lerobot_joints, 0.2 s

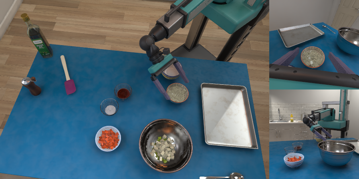R joints -6 83 87 57 -86 85, 631 282 965, -7 84 -54, 100 8 0, 128. Torso joints 665. Camera 1079 508 1826, -29 -36 -89, -79 62 0
{"j1.pos": -5.5, "j2.pos": 83.0, "j3.pos": 86.6, "j4.pos": 57.4, "j5.pos": -85.5, "j6.pos": 84.6, "grip.pos": 100, "t1.pos": 664.7}

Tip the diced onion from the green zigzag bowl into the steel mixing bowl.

{"j1.pos": -6.3, "j2.pos": 81.0, "j3.pos": 89.6, "j4.pos": 57.6, "j5.pos": -83.8, "j6.pos": 83.4, "grip.pos": 100, "t1.pos": 664.7}
